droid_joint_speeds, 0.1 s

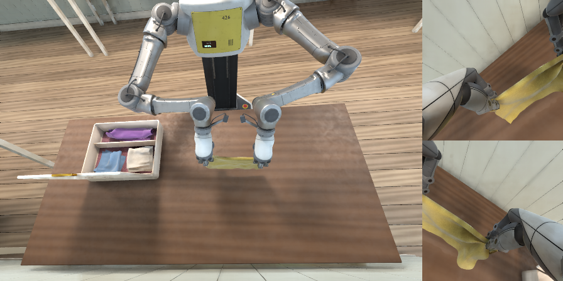R joints 63 36 -62 110 37 -94 83, 670 -63 165, -1 0 -100, 100 -10 -1, 0, tips 17 45 136, 27 55 136, 6 56 136, -11 52 132. L joints 72 53 -75 111 47 -70 75, 688 137 164, -2 0 -100, -99 10 2, 0, tips 17 -43 135, 24 -56 136, 6 -55 136, -11 -52 131. Torso joints 714. Base. Camera 997 13 999, -44 -7 -89, 2 100 -9

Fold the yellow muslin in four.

[-0.05, 0.20, 0.09, -0.14, 0.09, 0.28, -0.32, 1.00, 0.000, 0.000, 0.000, 0.000, 0.000, 0.000, 0.000, 0.000, 0.000, 0.000, 0.000, 0.000, 0.09, -0.35, -0.01, -0.30, -0.03, -0.12, 0.09, 1.00, 0.000, 0.000, 0.000, 0.000, 0.000, 0.000, 0.000, 0.000, 0.000, 0.000, 0.000, 0.000, 0.000, 0.000, 0.000, 0.00]
